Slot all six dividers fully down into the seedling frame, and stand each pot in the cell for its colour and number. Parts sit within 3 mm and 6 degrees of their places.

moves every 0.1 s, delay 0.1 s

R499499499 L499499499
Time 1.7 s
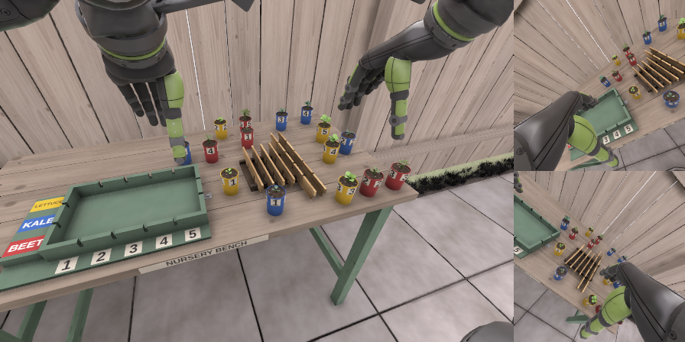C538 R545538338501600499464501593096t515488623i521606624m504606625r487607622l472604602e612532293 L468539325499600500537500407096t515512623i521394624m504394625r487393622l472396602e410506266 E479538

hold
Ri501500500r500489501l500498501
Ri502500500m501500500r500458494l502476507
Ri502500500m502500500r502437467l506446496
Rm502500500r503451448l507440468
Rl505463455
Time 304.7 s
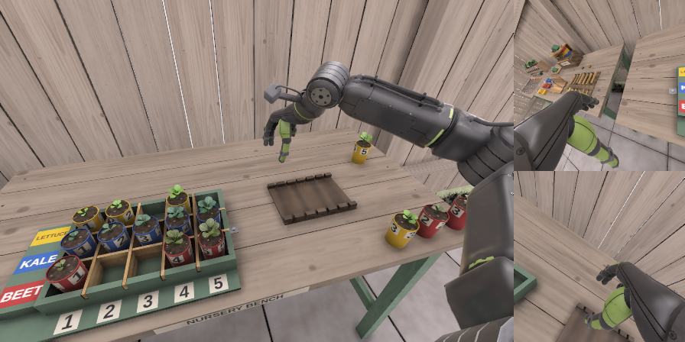C538 R515579379484599494468500595067t515505624i523588625m506588625r490540566l478539560e594547319 L360560255500600500586500450096t515512623i521394624m504394625r487393622l472396602e374552178 E475538

R549499523500517500500e514499488
R548499523500517501500
R548498523500516501500
R548499523500516500500
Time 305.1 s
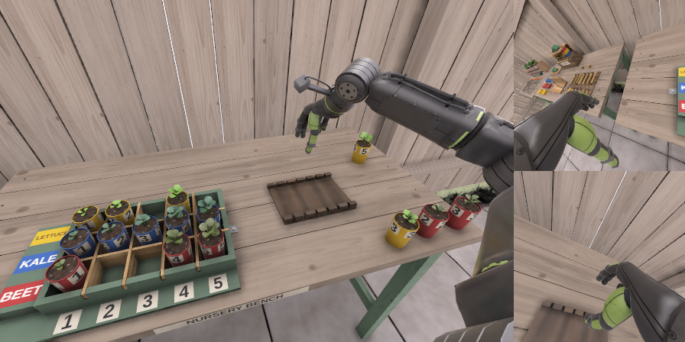C538 R536579389483598498493500600067t515505624i523588625m506588625r490540566l478539560e600547314 L360560255500600500586500450096t515512623i521394624m504394625r487393622l472396602e374552178 E475538

R548500524500517500500
R548500524501517500500
R548499523501517500500
R548499523500517500500
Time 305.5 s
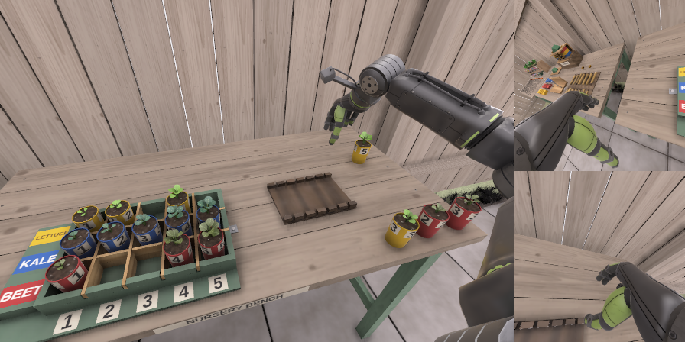C538 R554579398482598502515501599067t515505624i523588625m506588625r490540566l478539560e602548312 L360560255500600500586500450096t515512623i521394624m504394625r487393622l472396602e374552178 E475538

R548499523500517500500e496495503
R546499523501516500500
R542500521501513500500
R537504518501510500500
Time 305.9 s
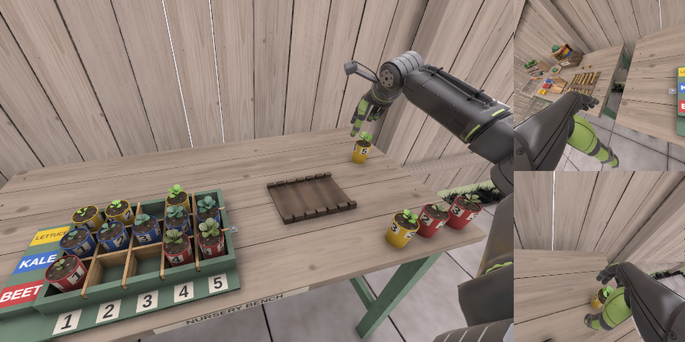C538 R578579410483598507542501591067t515505624i523588625m506588625r490540566l478539560e601547313 L360560255500600500586500450096t515512623i521394624m504394625r487393622l472396602e374552178 E475538

R525507512501506500500
R514509506
R506506502
R501502500
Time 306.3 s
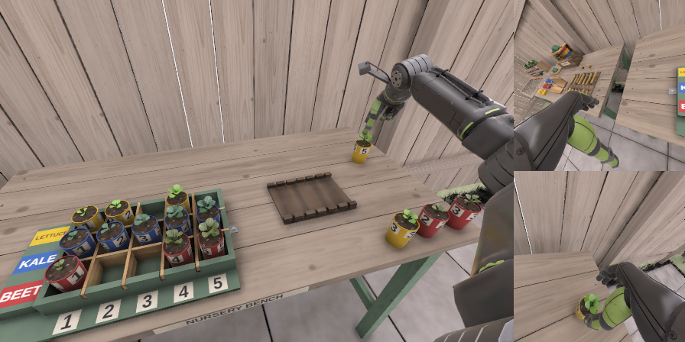C538 R590582415483598509551500586067t515505624i523588625m506588625r490540566l478539560e598548315 L360560255500600500586500450096t515512623i521394624m504394625r487393622l472396602e374552178 E475538

hold
hold
hold
hold
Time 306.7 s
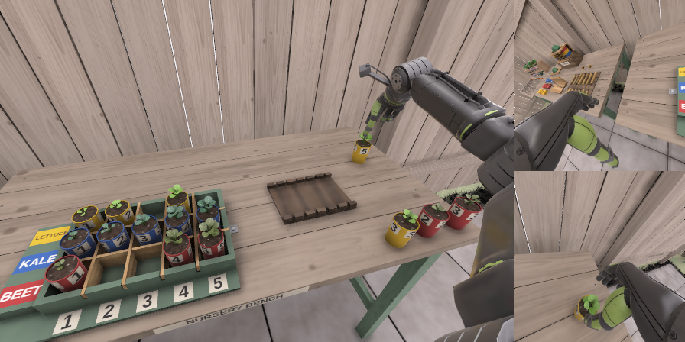C538 R590583416484598510551500586067t515505624i523588625m506588625r490540566l478539560e598548315 L360560255500600500586500450096t515512623i521394624m504394625r487393622l472396602e374552178 E475538

R498499499
hold
hold
hold
R499504497
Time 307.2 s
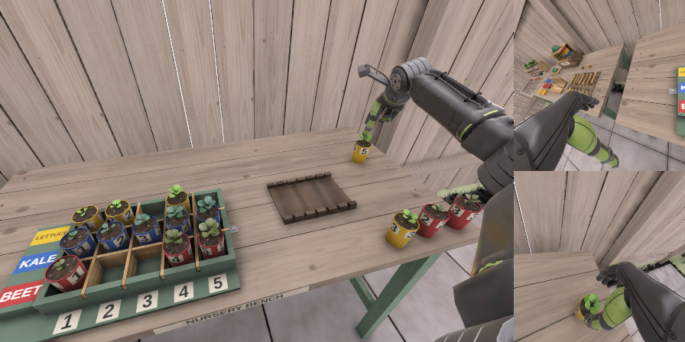C538 R590583415484598510551500586067t515505624i523588625m506588625r490540566l478539560e598548315 L360560255500600500586500450096t515512623i521394624m504394625r487393622l472396602e374552178 E475538

R498511494
R499520494
R499525495
R499524497
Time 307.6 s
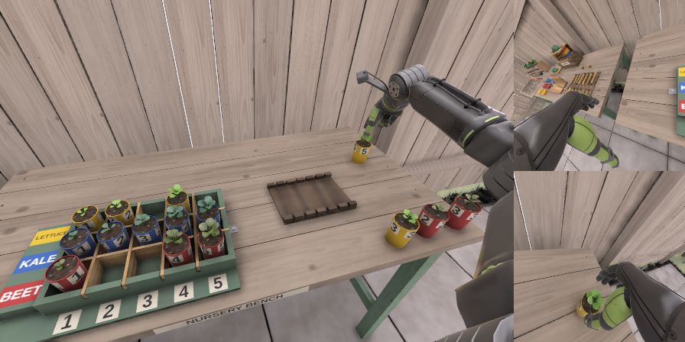C538 R589588414484598510551500586067t515505624i523588625m506588625r490540566l478539560e600550314 L360560255500600500586500450096t515512623i521394624m504394625r487393622l472396602e374552178 E475538

R499520499
R500515500499500501500
R500510500
R499504500500500500500
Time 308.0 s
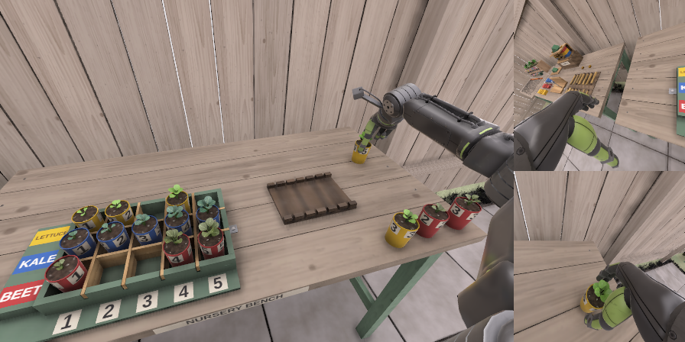C538 R589597413483598509551501586067t515505624i523588625m506588625r490540566l478539560e601553313 L360560255500600500586500450096t515512623i521394624m504394625r487393622l472396602e374552178 E475538

hold
R500499499
hold
hold
hold
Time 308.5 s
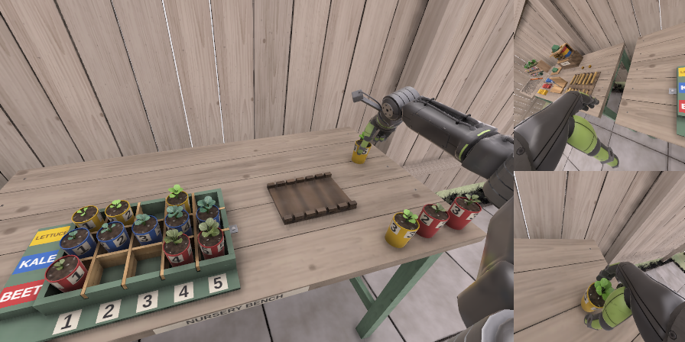C538 R589598413483598509551501586067t515505624i523588625m506588625r490540566l478539560e601553313 L360560255500600500586500450096t515512623i521394624m504394625r487393622l472396602e374552178 E475538

Rt501510500i498495500m498496500
hold
Rt501509500i499495500
Rt501507500i500496500m499497500
Ri500496500m499497500
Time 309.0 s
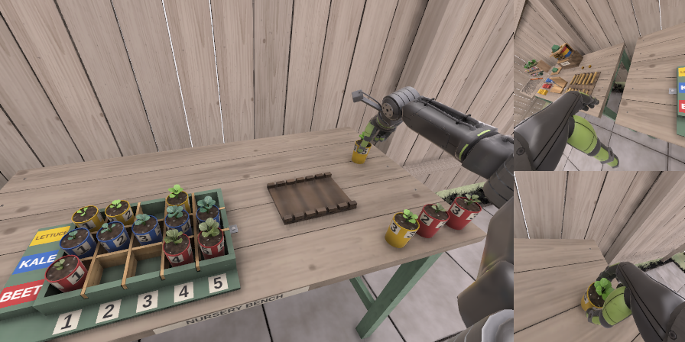C538 R589598413483598509551501586053t516515624i522582625m504584625r490540566l478539560e601553313 L360560255500600500586500450096t515512623i521394624m504394625r487393622l472396602e374552178 E475538

Ri500496500m500497500
Ri500496500m500497500
Rt500502500m500497500
Rt500504500i499497500m500497500
Rt500505500m500497500
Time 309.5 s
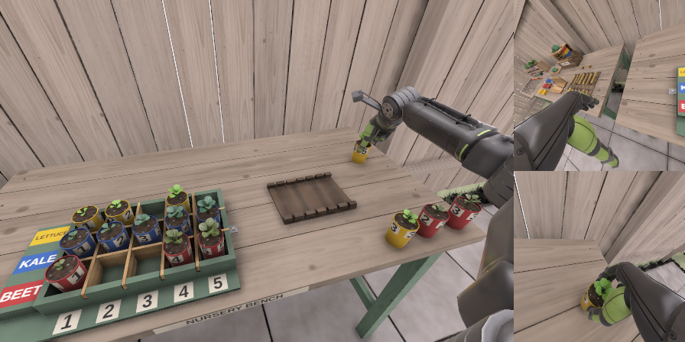C538 R589598413483598509551501586046t517518625i522579625m504579625r490540566l478539560e601553313 L360560255500600500586500450096t515512623i521394624m504394625r487393622l472396602e374552178 E475538

hold
Rt499504500
R500498500t499503500
R500491500
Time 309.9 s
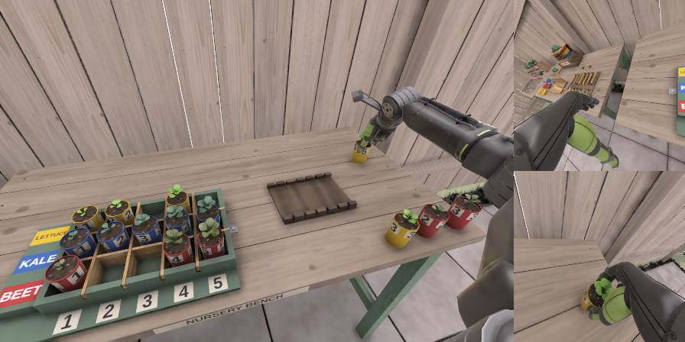C538 R589598413483598509551501586045t517519625i521579626m504579626r490540566l478539560e601553313 L360560255500600500586500450096t515512623i521394624m504394625r487393622l472396602e374552178 E475538

R499481499
R498467498
R494458496500498500500e498487501
R482460491500493500500e501487497
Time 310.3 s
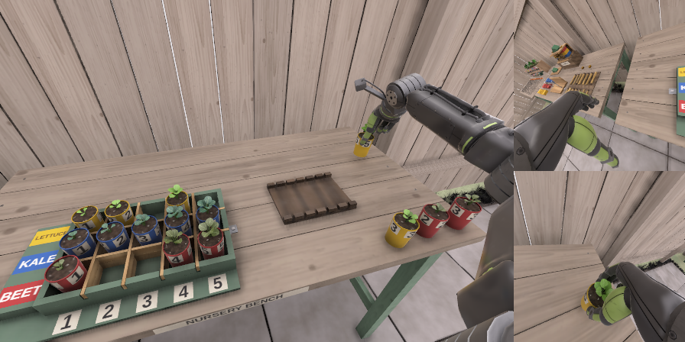C538 R588589413483598509550501586045t516518625i521578626m504579626r490540566l478539560e601551313 L360560255500600500586500450096t515512623i521394624m504394625r487393622l472396602e374552178 E475538

R469468484500488500500
R460481479500485500500
R455492477500482500500
R454498477500481500500
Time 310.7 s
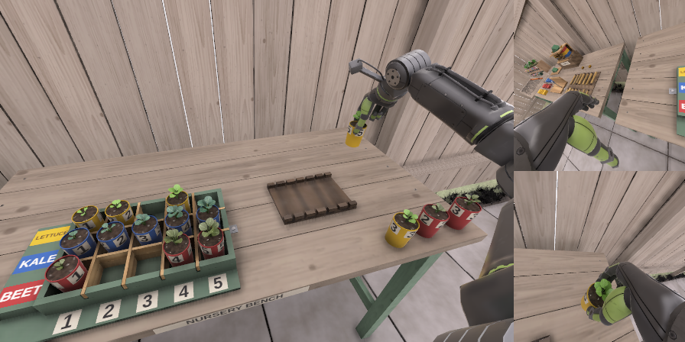C538 R574577406482598506533500594045t516518625i521578626m504579626r490540566l478539560e603548311 L360560255500600500586500450096t515512623i521394624m504394625r487393622l472396602e374552178 E475538

R453499477500482500500
R453499476500482500500
R453499476500482500500
R454499477500482500500e496497504
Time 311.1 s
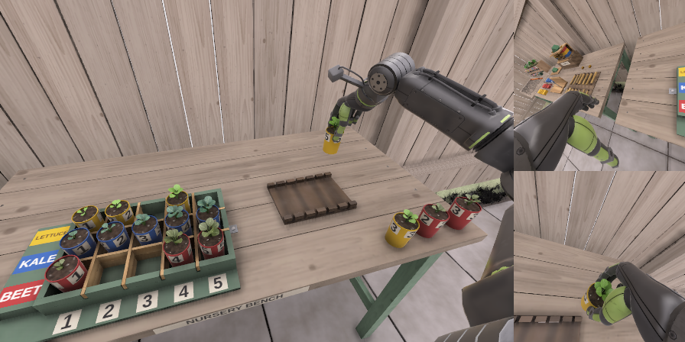C538 R554577396481598501506500600045t516518625i521578626m504579626r490540566l478539560e604549310 L360560255500600500586500450096t515512623i521394624m504394625r487393622l472396602e374552178 E475538

R454499477500481500500e495497505
R453499477500481501500e493498507
R453499476499482501500e490497509
R453498477500482500500
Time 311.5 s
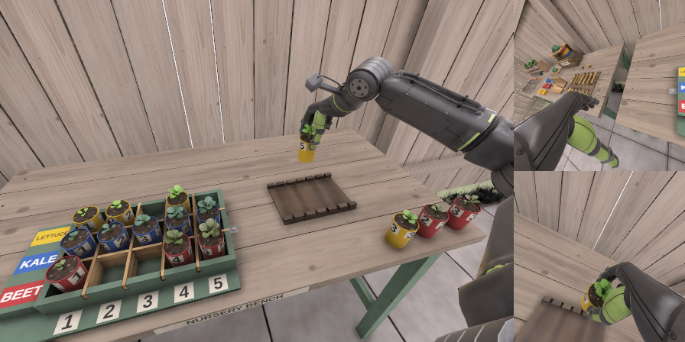C538 R533578386481598496479500598045t516518625i521578626m504579626r490540566l478539560e602548312 L360560255500600500586500450096t515512623i521394624m504394625r487393622l472396602e374552178 E475538

R454499477500482500500
R453499477500482500500
R453499476500482500500
R454498477500482501500
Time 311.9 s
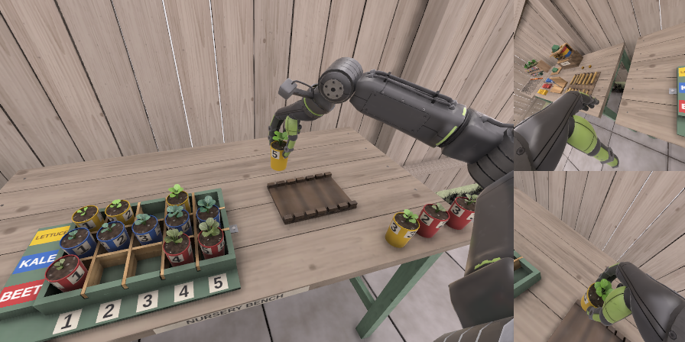C538 R515577377483598491456500590045t516518625i521578626m504579626r490540566l478539560e596547318 L360560255500600500586500450096t515512623i521394624m504394625r487393622l472396602e374552178 E475538

R454499477500481501500e477496515
R454499477500481500500
R454498477500482500500
R454499476500482500500
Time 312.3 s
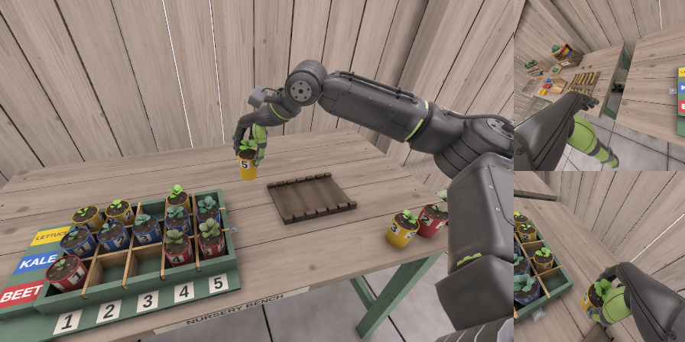C538 R492577366487598487430500572045t516518625i521578626m504579626r490540566l478539560e585546324 L360560255500600500586500450096t515512623i521394624m504394625r487393622l472396602e374552178 E475538

R454500477500483501500
R458503478500486501500e468499512
R464506481500490500500e472498509
R476509487500495500500
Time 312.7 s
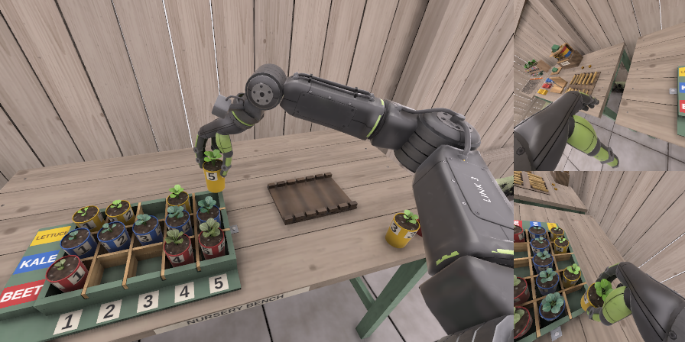C538 R473579356490598484415501553045t516518625i521578626m504579626r490540566l478539560e572546331 L360560255500600500586500450096t515512623i521394624m504394625r487393622l472396602e374552178 E475538

R489511493500498501500
R498507498
hold
R501499499
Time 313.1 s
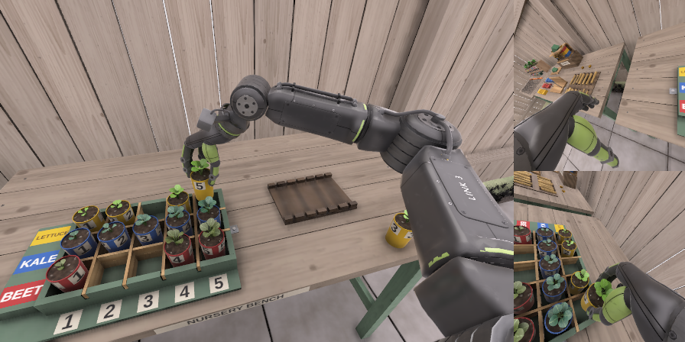C538 R468583354490598483414500550045t516518625i521578626m504579626r490540566l478539560e567547332 L360560255500600500586500450096t515512623i521394624m504394625r487393622l472396602e374552178 E475538

hold
hold
hold
hold
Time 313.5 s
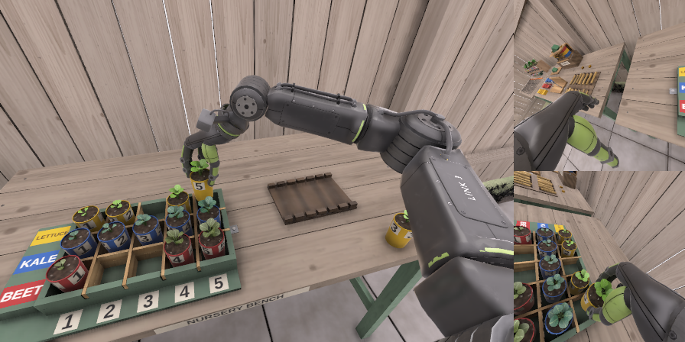C538 R468583354490598483414500551045t516518625i521578626m504579626r490540566l478539560e566547332 L360560255500600500586500450096t515512623i521394624m504394625r487393622l472396602e374552178 E475538

hold
hold
R504505498
R506513496
R505521497
